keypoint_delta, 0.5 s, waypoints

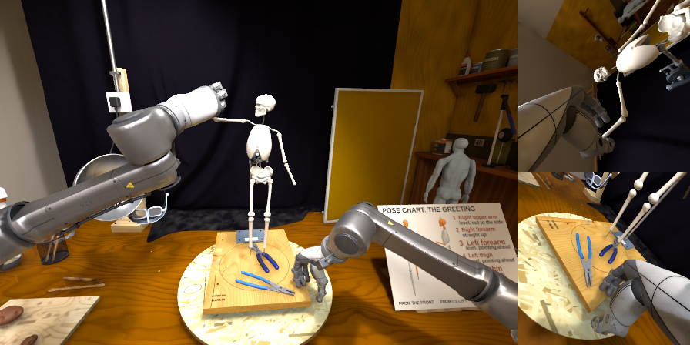R 139 457 469, 3 100 -8, -51 8 86, 50, tips 13 18 134, 25 85 136, 6 83 135, -11 84 131. L -138 -34 579, -18 -21 96, -93 36 -10, 30, tips 15 -28 134, 25 -73 136, 6 -74 135, -11 -75 131. Base. Head 0 15. Camera 543, 0 26 97, 100 0 0

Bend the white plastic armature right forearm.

R499525503514493483511505490t500500500i499496500m500505500r500500500 L513496509502490498496501499t500500500i500500499r500500500 B500500500
